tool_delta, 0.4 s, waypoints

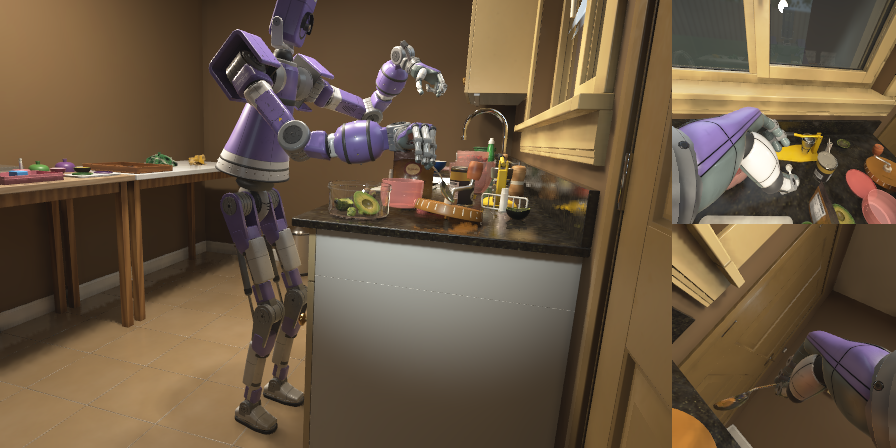R 211 43 993, 6 67 -74, 13 -74 -66, 0, tips 14 39 124, 21 49 125, 4 48 124, -12 50 121. L 327 -174 1617, -8 79 -61, -99 0 13, 44, tips 15 -17 124, 24 -77 126, 6 -76 125, -10 -40 66. Base. Camera 1099, 1 19 98, 100 -4 0

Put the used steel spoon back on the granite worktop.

R529503531499500501500t504511496i500493498m500499499r500500500 L500500500500500500499t500500500i500500500m500499500r500500500 B500500500
